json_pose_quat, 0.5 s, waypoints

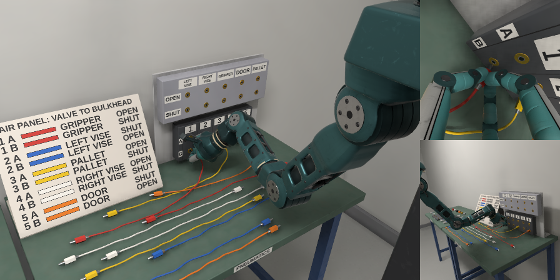R 681 0 62, 79 -2 -62, 29 -87 39, 0, tips 0 -11 151, 0 0 146, -11 6 151. Base. Camera -265 531 739, 74 -45 -50, -50 -86 5
{"arm": {"position": [0.681, 0.000, 0.062], "rotation": [0.118, 0.871, 0.222, 0.422], "gripper": 0.000, "thumb": [0.000, -0.011, 0.151], "index": [0.000, 0.000, 0.146], "middle": [-0.011, 0.006, 0.151]}, "base": [0.000, 0.000, 0.000]}

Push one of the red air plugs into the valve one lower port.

{"arm": {"position": [0.691, 0.002, 0.062], "rotation": [0.120, 0.874, 0.217, 0.418], "gripper": 0.001, "thumb": [0.000, 0.004, 0.142], "index": [-0.011, -0.006, 0.138], "middle": [0.008, -0.005, 0.137]}}
